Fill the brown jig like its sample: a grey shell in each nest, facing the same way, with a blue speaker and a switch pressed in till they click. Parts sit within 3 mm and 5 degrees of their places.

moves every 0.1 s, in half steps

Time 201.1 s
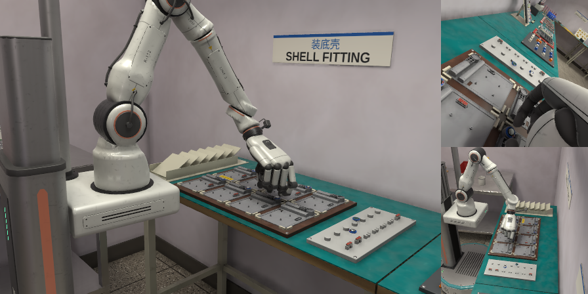C513 R544608546500600500568500427013t524542655i525591657m509563596r486559583l468558575e464463531

R481506518m500499508r500499508l501498507
R494514505m500499507r500499506l501500505
R499522498m500499505r500500503l500501504
R500526497r500500502l501500503
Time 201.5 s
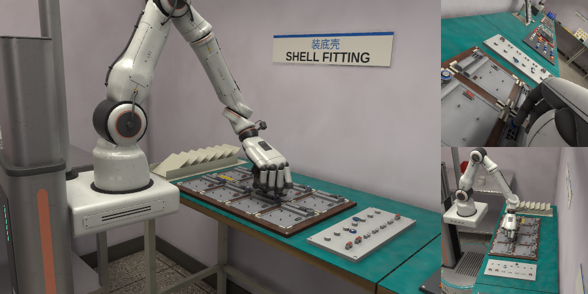C513 R542610549501600500568500427015t524540655i525592656m509562604r486558591l469555582e464464533

R499536498m500500501r500499502
R496540498
R494520499i498504506
R493496498i498505507
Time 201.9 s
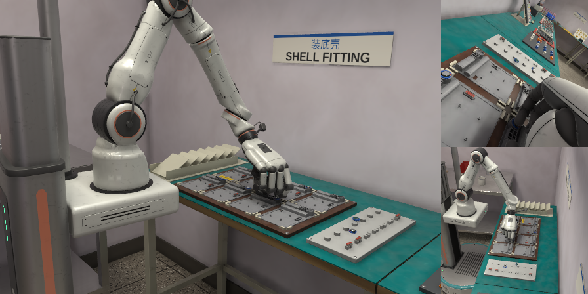C513 R542611549502600500568499427014t524541654i525590652m509562605r486557594l470555584e465464534

R489480493i498505507
R486474486i498505505
R490480488
Ri500498498
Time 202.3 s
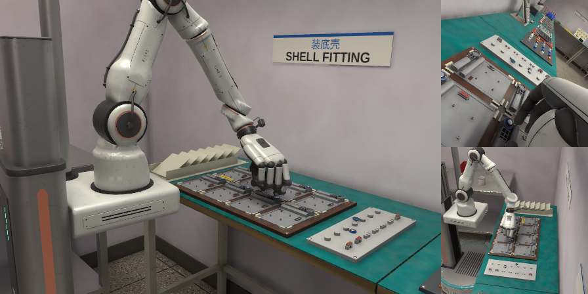C513 R540607547501600500568500427017t524540655i523596660m509562605r486557594l470555584e461462530

Ri501497497
hold
R500496497t500503500i501495499
R504484492t500501499i500497498
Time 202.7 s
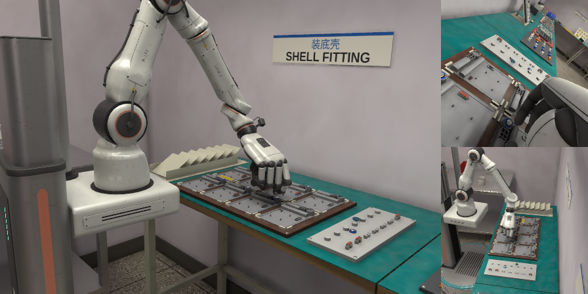C513 R540607547500600500568500427015t524541655i524593657m509562605r486557594l470555584e461462530

R510472481t501503499i501495498m500500498r500501498l500501498
R527478454500502500500t500503500i500498500m500500501r500501500l500500501
R546490429t500501500i500497500m499500500r500500499l501500500
R554498412500504500500i500500501m500500502r500500501l500500501
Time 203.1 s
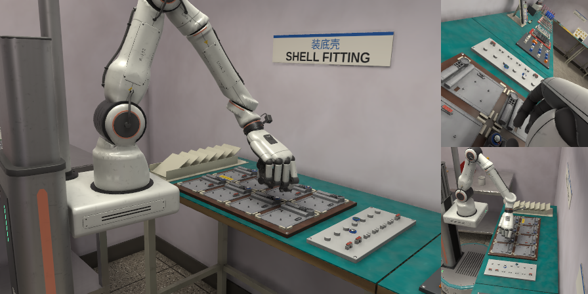C513 R546603538500600500567500426010t524544655i525589656m509561605r486557593l470555584e460461525

R558500406t500500499i500498499m500501500
R557500405499504498500t501504498i501495498m500500497r500500498l500500498
R559498405499506498500t500501500i499500500m500501500r500500501l501500500
R559498405t500500501i500502501m500500501r500500501
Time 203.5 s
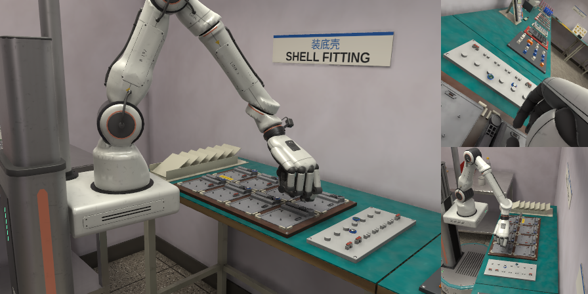C513 R559603518499600501565502424007t525546653i525586655m509562603r486557592l470556583e467462520

R559498405497504497500
R558498404497504497500i500501500
R561498404497504497500
R561498404496504498500
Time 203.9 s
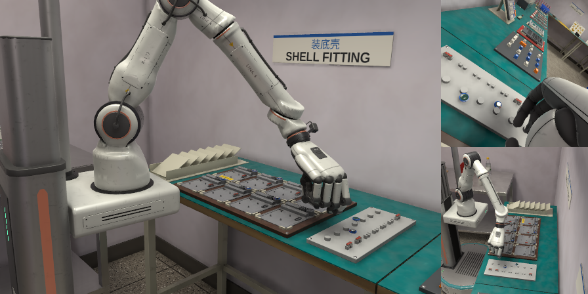C513 R572603497499600502563502422010t525544654i525589656m509562605r486557594l470556584e475465514

R558500406496504498500
R553506413497504497500
R544514428497504497500
R529524453
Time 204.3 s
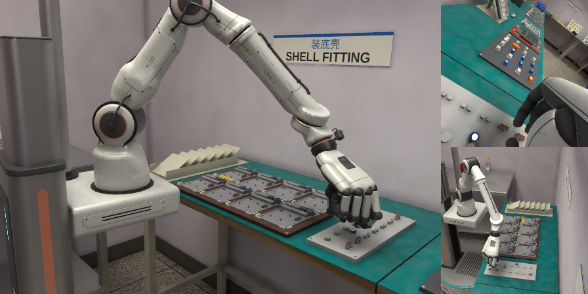C513 R584604479499600501561501421010t525544654i525589656m509562605r486557594l470556584e483471507

R514528479
R503520495
hold
hold
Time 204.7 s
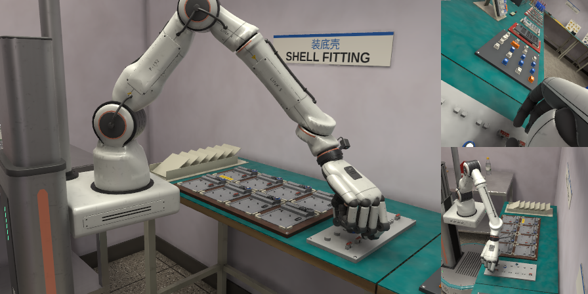C513 R586609476500600500561500421010t525544654i525589656m509562605r486557594l470556584e487473506

hold
hold
hold
R498498501
R497498503
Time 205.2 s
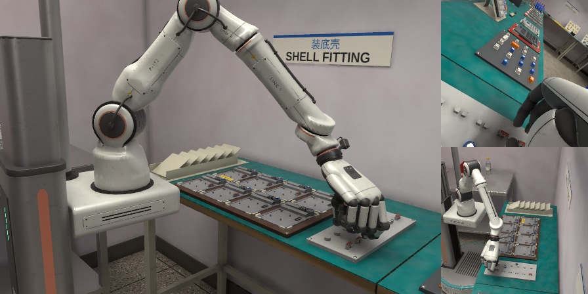C513 R586609476500600500561500421010t525544654i525589656m509562605r486557594l470556584e487473506

hold
R498498501
hold
hold
R505506503501502502500t500505500i500495500
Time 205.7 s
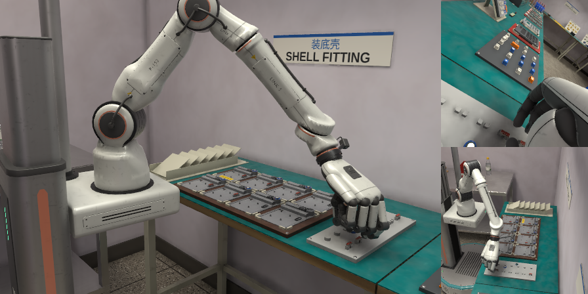C513 R586609477500600500561500421010t525544654i525589656m509562605r486557594l470556584e487473506

R511514504
R511516504
R505512503t500503500i501495500
Ri501495500
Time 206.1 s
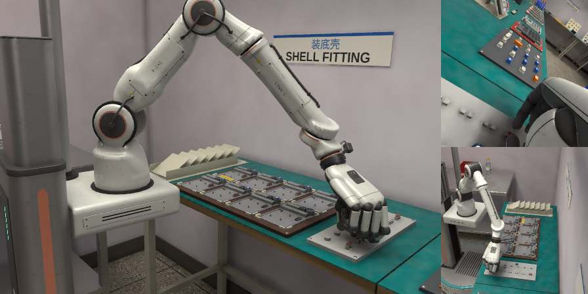C513 R588612477499600500560501420002t525549654i525584657m509562605r486557594l470556584e490476506

R500500500t500502500i501495500
Rt500503500i500495500
Rt500504500i500495500
Rt500504500i500495500
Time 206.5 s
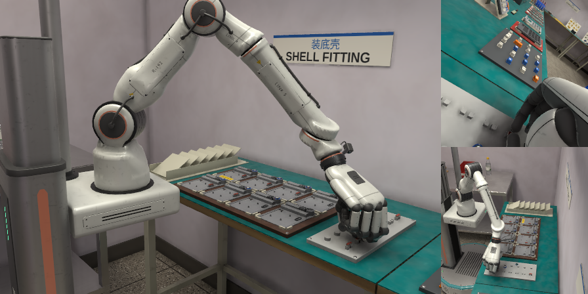C513 R589612477499600500560501420000t525553655i526577657m509562605r486557594l470556584e491476506

Rt500504500i501496500
Rt500504500
Rt500503498i501496497r500500499
Rt501510494i502489493m500500496r500500496l500500497
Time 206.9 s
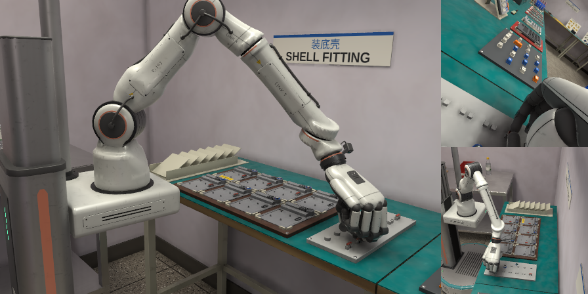C513 R589612477499600500560501420000t524555655i527576657m509562605r486557593l470556584e490476506

Rt502516490i503483488
R497496500t503519489i503482488m500500495r500500496l501500496
R497484500i503481488m500500495r500500496l501501496
R495468504r500500496
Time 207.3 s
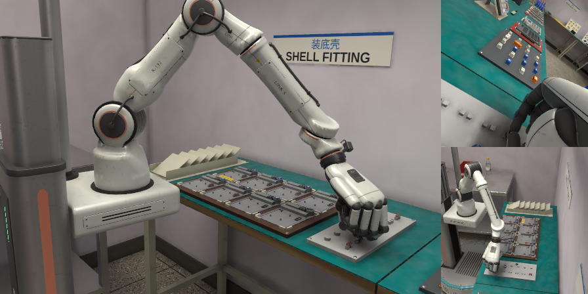C513 R588610477499600500560501420000t525555655i527576657m509562598r486557588l470556579e490475506

R482456520m500500496r500501496l501501497
R465452536m500500496r499501496l500501497
R444468558
R428488577m500500496r499501496l500501497
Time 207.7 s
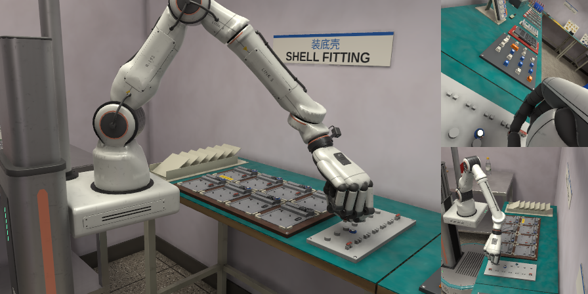C513 R580602487500600500560500420000t524555655i527576657m509562594r486558584l470558576e481469510

R420500586m500500496r500501496l500501497
R420500586
R420500583m500501497r500502498l500501498
R420502583
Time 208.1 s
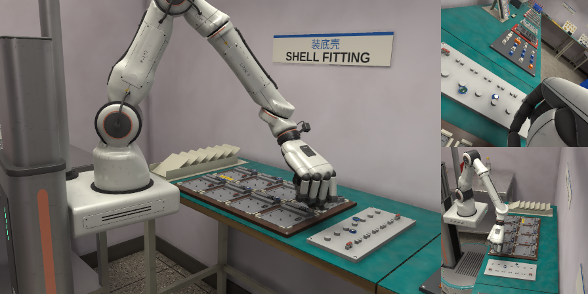C513 R563602505501600499560499420000t524555655i527576657m509563590r486559580l469559573e470463516

R422502584
R420502586m500501500r499502499
R422500584
R422504584
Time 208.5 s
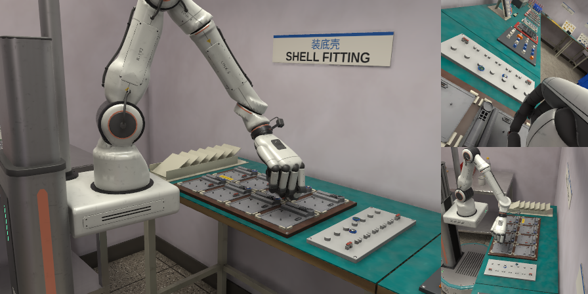C513 R546602523501600499560499420000t524555655i527576657m509564589r485561579l469559572e461460521

R430514575
R438526563504500502500
R462536539
R481538518
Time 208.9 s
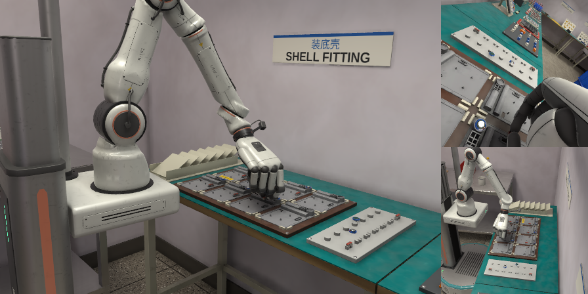C513 R536607533501600500560499420000t524555655i527576657m509564589r485561579l469559572e458460526

R495524504
hold
R500500500
hold
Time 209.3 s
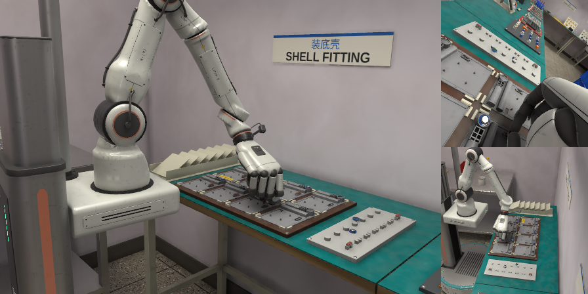C513 R535610534500600501560500420000t524555655i527576657m509564589r485561579l469559572e461461527

R500500500
R500508497497502500500
R500516497497504500500t504519490
R502516499500504500500
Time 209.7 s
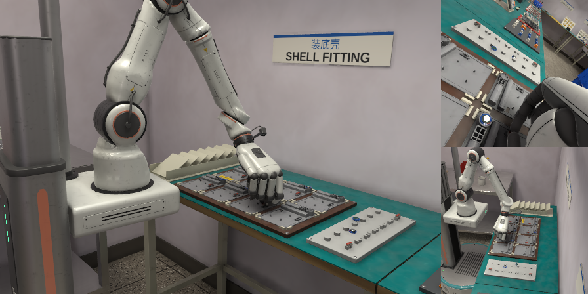C513 R535613534500600499558499419000t524555655i527576657m509564589r485561579l469559572e463462528

R500510500
R499506498
hold
hold
R499504498t502510495i501490494
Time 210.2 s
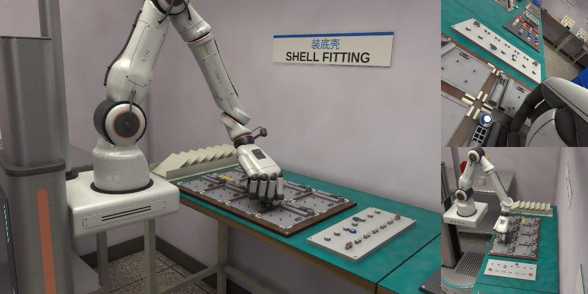C513 R536613534500600500558500418000t524555655i527576657m509564589r485561579l469559572e464462529

R499502498t499500500i500499500
Rt500499500i500501500
Rt501498500i501502500
Rt500497500i500503500
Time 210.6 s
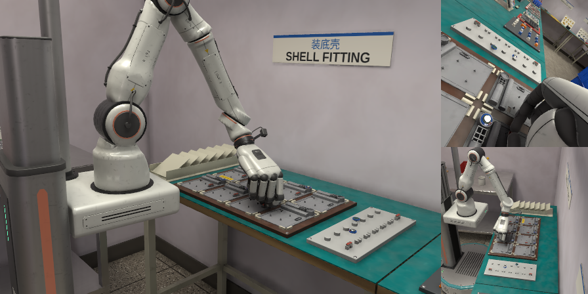C513 R536613534500600500558500418000t524553655i527577657m509564589r485561579l469559572e464463529

R497496500t500497500i500504500
R495484504t500491500i499509500m500499506r500498505l501498504
R490474510i498510500m500499508l500498504
R484480518i498508499m500499508r500497510l501497508
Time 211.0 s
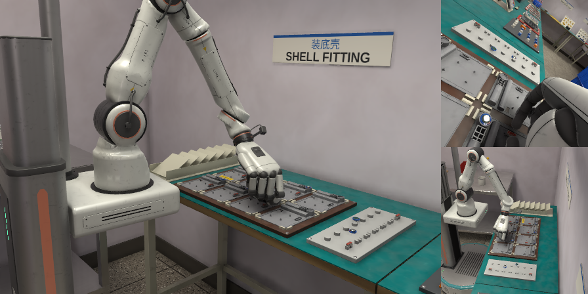C513 R535610535500600500558500418007t524546655i526586657m509563594r486559583l469558575e461461528

R478494523t500499499m500500509r500499506l500499505
R485506517m500499508r500500505l501500505
R495512507m500500503r500500503l501500502
R500520500m500500503r500500503l501500502
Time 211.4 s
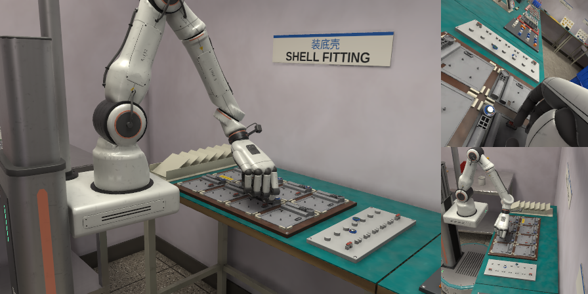C513 R532611538500600499558499418010t524545654i525589656m509562603r486558590l469556581e461462530

R500528497t500500501r500500503l501500502
R499538498r500499502l500500502
R497544500i499502504r500499502
R497518503i498504508l501499501
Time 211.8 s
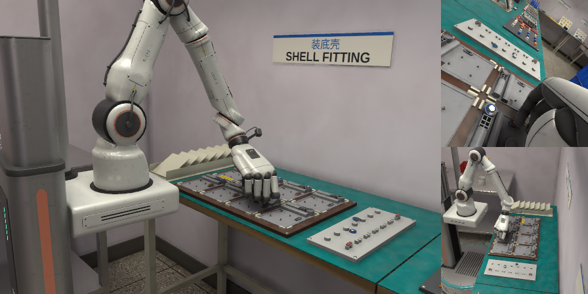C513 R532614538503600499557498418008t524544655i526585648m509562605r486557593l469556584e464463532

R495490504i498505511l501499501
R490476498i498506510
R486474489i498505506
R490480490i499502501
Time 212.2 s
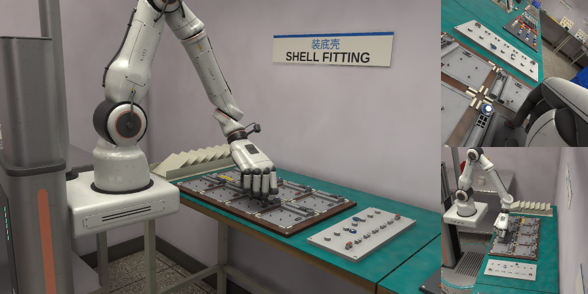C513 R530610538501600499558499418011t524545655i524591660m509562605r486557594l470555585e458461528

Ri500498497
Ri501497496
hold
hold
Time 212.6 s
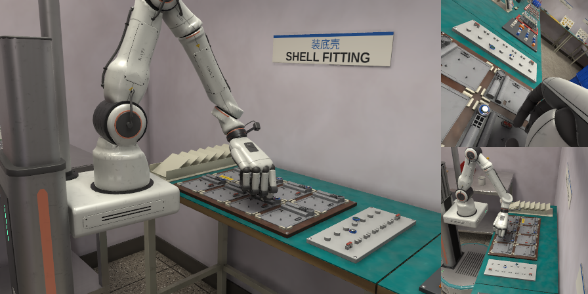C513 R530609537500600500558500418010t524544655i525589657m509562605r486557594l470555585e457460527

R499498498
R500490497500498500500t500496500i499504500
R505474493500496500500
R516468487501488502500
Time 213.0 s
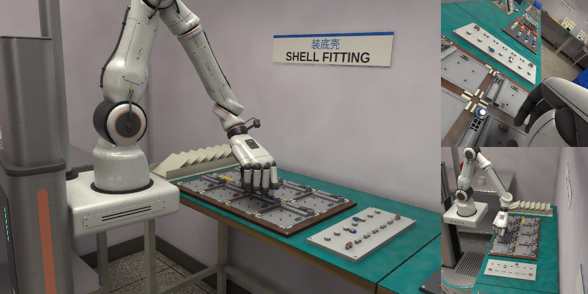C513 R531605536500600500560500420015t524541655i524592657m509562605r486557594l470555585e455459525

R528476480503478503500
R538488471501472504500
R543494467501468507500
R545496466503466510500
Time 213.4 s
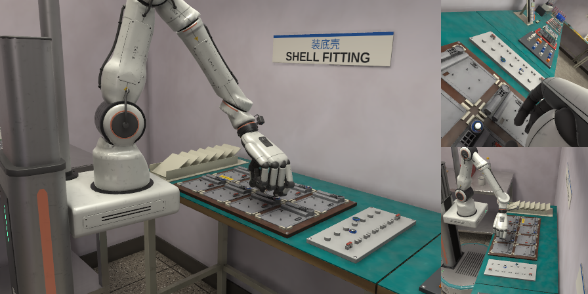C513 R539603531494600501576505435016t524540655i524593657m509562605r486557594l470555585e453458520

R546498465504466512500
R545500466506466513500
R545500466506466513500
R543498467507468512500
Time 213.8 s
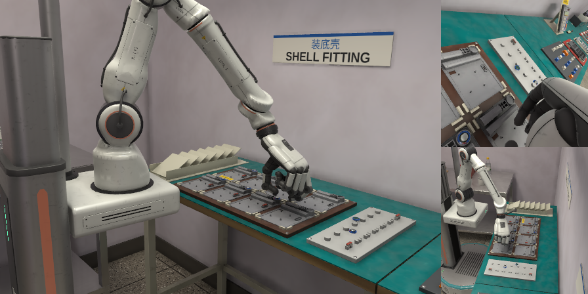C513 R547603525484599502588515454016t524540655i524593657m509562605r486557594l470555585e457459517

R540498470508472509500
R537498472508474506500
R535498474507474505500
R533498473507474505500
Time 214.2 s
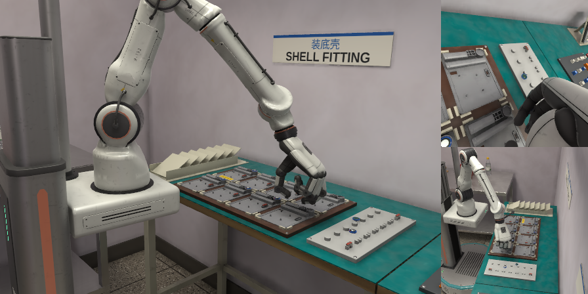C513 R556603518476597504594525477016t524540655i524593657m509562605r486557594l470555585e464461513

R533498473507474502500
R535498474507474499500
R534498472507472496500
R534498472507470496500
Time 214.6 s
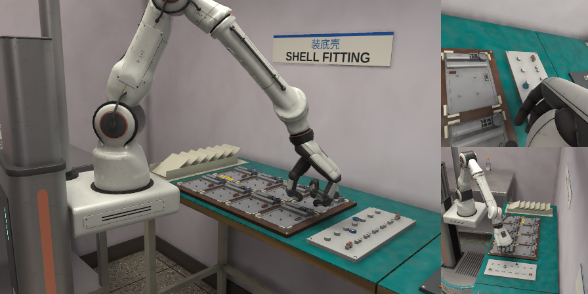C513 R564603512475597504597526498016t524540655i524593657m509562605r486557594l470555585e470463509

R534498472506470492500
R534498472507470489500
R533498471506470488500
R536500471506470485500
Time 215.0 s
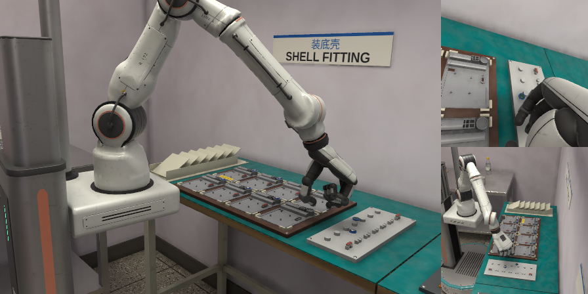C513 R572603506481598502596518521016t524540655i524593657m509562605r486557594l470555585e476466505

R537498470503468482500
R537498470503468482500
R536498471502466483500
R536500468502466483500
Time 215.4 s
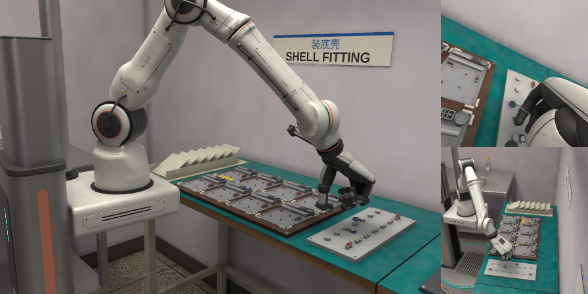C513 R582603500493600501589506545016t524540655i524593657m509562605r486557594l470555585e481470499

R536502468501466486500
R537510470501468489500
R534522472499470493500
R528532477500476497500
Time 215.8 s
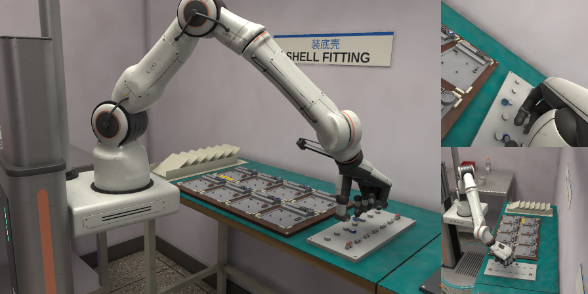C513 R590606493499600500576501565016t524540655i524593657m509562605r486557594l470555585e489477493

R516536487502486499500
R505530496
R500512500499500498500
hold
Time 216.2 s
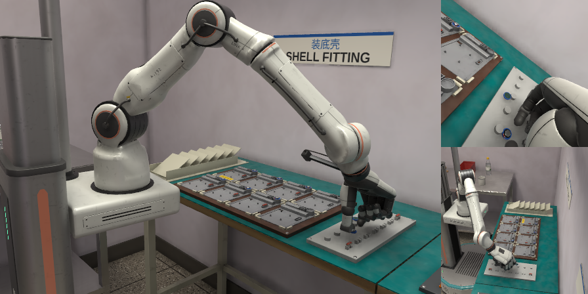C513 R592611492499600500574500568016t524540655i524593657m509562605r486557594l470555585e495483490

hold
R496498501
R496500501t500506500i501494500
R495502504
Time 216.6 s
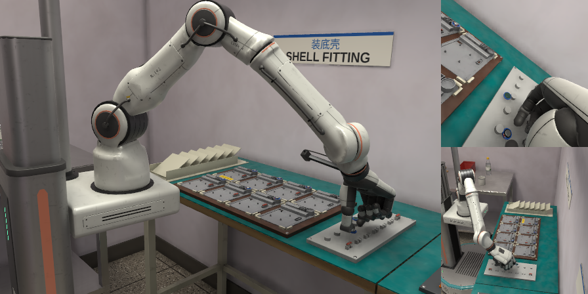C513 R592611492500600500574500568012t524543655i525590657m509562605r486557594l470555585e494483491

R495506507t500502499i500498499
R494508508t501505498i501497498m500500499r500500499l500500499
R494508508t500498500i500498500m499500500r501500500l501500500
R495506507t500499500i500498500r500500499
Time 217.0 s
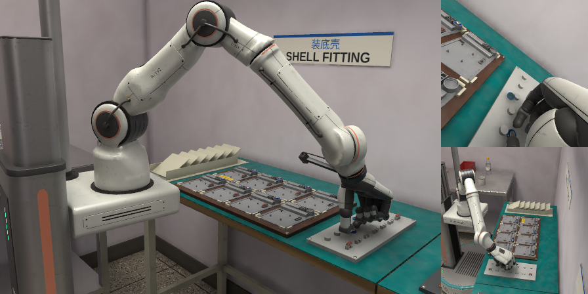C513 R591613493500600500574500568007t524546654i525587656m509562605r486557594l470555584e495483491

R497506505t501506498i501491497m500500498r500500497l501501498
R497504503t500502499i500498499m500500501r499500500l500501500
R497502503t501507497i501493497m500500498r500500498l500500498
Rt499499501i499504501m500500502r500500502l500499502
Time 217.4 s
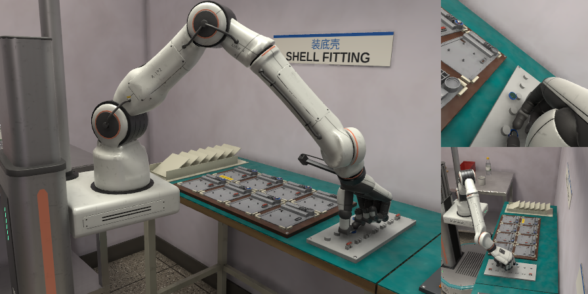C513 R591615494500600500574500568003t525548653i526584655m509562603r486557592l470556583e495483491

Ri499504502
Rt500498502l500500502
Rt500499501i500501501
Rt500505500i500495500
Rt500506500
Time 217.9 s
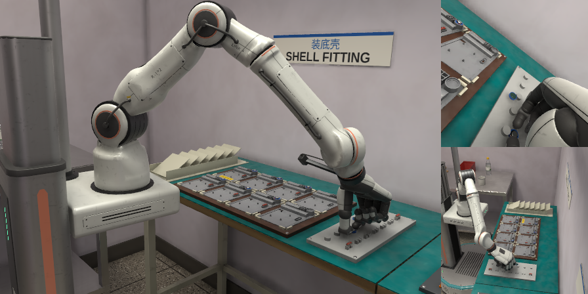C513 R591615494500600500574500568003t524549655i525584657m509562605r486557594l470555585e495483491

hold
Rt500500499i500499499
Rt501504497i501495497m500500498r500500498l501500498
Rt501507496i501492496m500499495r500500496l501501496
Rt502509496i502491496r500500496
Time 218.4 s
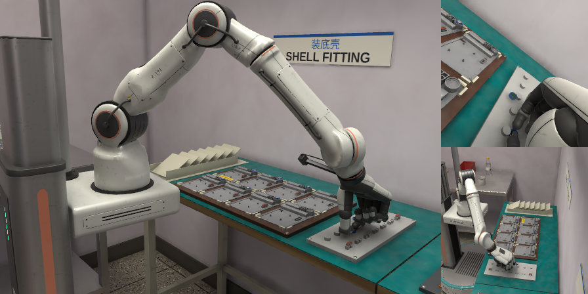C513 R591615494500600500574500568002t524549655i525584657m509562603r486557592l470556583e495483491

Rm500500495r500500496l501501496
Rm500500495r500500496l501501496
Rr500500496
Rm500500496r500501496l500501497
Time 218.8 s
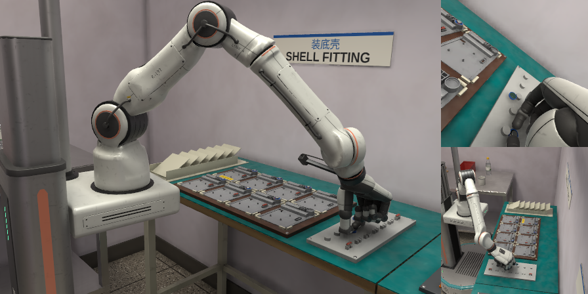C513 R591615494500600500574500568002t524549655i526584657m509561597r486557587l470557578e495483491

R496492501m500500496r500501496l500501497
R496480501
R498464507502504499500m500501496r499501496l500501497
R501448517500512500500
